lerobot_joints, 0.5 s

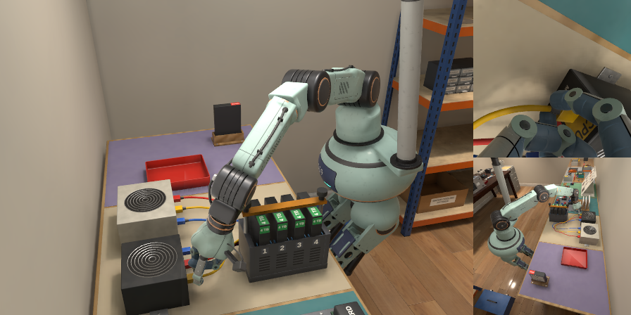R joints -44 61 45 -26 57 58, 550 468 54, 33 -4 -94, 94 -4 33, 17, tips 0 29 102, 10 0 144, -10 1 146. Torso joints 239. Base. Camera 603 1166 757, -18 -85 -49, -98 21 -2
{"j1.pos": -44.1, "j2.pos": 61.1, "j3.pos": 44.8, "j4.pos": -25.5, "j5.pos": 57.2, "j6.pos": 57.9, "grip.pos": 12, "thumb_x.pos": 0.0, "thumb_y.pos": 28.6, "thumb_z.pos": 102.1, "index_x.pos": 10.4, "index_y.pos": 0.2, "index_z.pos": 144.0, "middle_x.pos": -10.0, "middle_y.pos": 0.9, "middle_z.pos": 145.8, "t1.pos": 239.3, "forward.pos": 0.0, "left.pos": 0.0, "turn_left.pos": 0.0}

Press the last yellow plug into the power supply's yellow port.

{"j1.pos": -43.6, "j2.pos": 62.2, "j3.pos": 42.2, "j4.pos": -25.2, "j5.pos": 57.8, "j6.pos": 56.9, "grip.pos": 16, "thumb_x.pos": 0.0, "thumb_y.pos": 28.5, "thumb_z.pos": 102.0, "index_x.pos": 2.9, "index_y.pos": 17.5, "index_z.pos": 148.9, "middle_x.pos": -2.7, "middle_y.pos": 15.4, "middle_z.pos": 146.3, "t1.pos": 239.3, "forward.pos": 0.0, "left.pos": 0.1, "turn_left.pos": 0.0}
